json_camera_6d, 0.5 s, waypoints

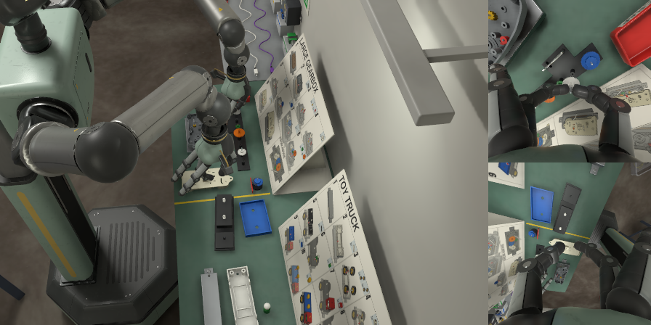R -71 28 1248, -2 61 79, -89 35 -30, 14, tips 0 -16 145, 23 102 130, 0 15 146, -23 102 129. L -27 -170 1616, -2 63 77, 63 -59 51, 3, tips 0 13 129, 23 -97 134, 0 -8 130, -23 -97 133. Base. Camera 1251, 0 -60 -80
{"right": {"position": [-0.071, 0.028, 1.248], "rotation": [0.455, 0.710, -0.538, -0.890, 0.347, -0.295], "gripper": 0.014, "thumb": [0.000, -0.016, 0.145], "index": [0.023, 0.102, 0.130], "middle": [0.000, 0.015, 0.146], "ring": [-0.023, 0.102, 0.129]}, "left": {"position": [-0.027, -0.170, 1.616], "rotation": [-0.780, -0.496, 0.381, 0.625, -0.595, 0.505], "gripper": 0.003, "thumb": [0.000, 0.013, 0.129], "index": [0.023, -0.097, 0.134], "middle": [0.000, -0.008, 0.130], "ring": [-0.023, -0.097, 0.133]}, "base": [0.000, 0.000, 0.000]}

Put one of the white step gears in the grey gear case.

{"right": {"position": [-0.071, 0.028, 1.248], "rotation": [0.455, 0.710, -0.538, -0.890, 0.347, -0.295], "gripper": 0.014, "thumb": [0.000, -0.016, 0.144], "index": [0.023, 0.102, 0.130], "middle": [0.000, 0.015, 0.146], "ring": [-0.023, 0.102, 0.129]}, "left": {"position": [-0.127, -0.173, 1.588], "rotation": [-0.432, -0.719, 0.544, 0.901, -0.315, 0.299], "gripper": 0.001, "thumb": [0.000, 0.012, 0.128], "index": [0.023, -0.100, 0.131], "middle": [0.000, -0.007, 0.130], "ring": [-0.023, -0.098, 0.134]}, "base": [0.000, 0.000, 0.000]}
